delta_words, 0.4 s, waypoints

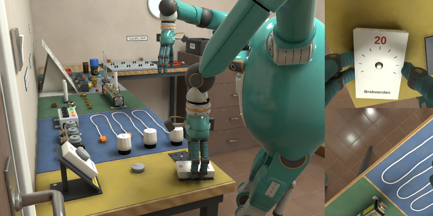R 22 196 1181, 0 100 0, -28 0 -96, 126, tips 0 -75 146, 12 74 147, -12 74 147. L 88 371 669, -1 100 0, -9 0 100, 52, tips 0 35 145, 12 -34 146, -12 -35 146. Camera 399, 0 30 95, 100 -1 0

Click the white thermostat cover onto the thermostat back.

R right 0 L down 6 tipaway 0 close 15t500477494i500519496m500519496
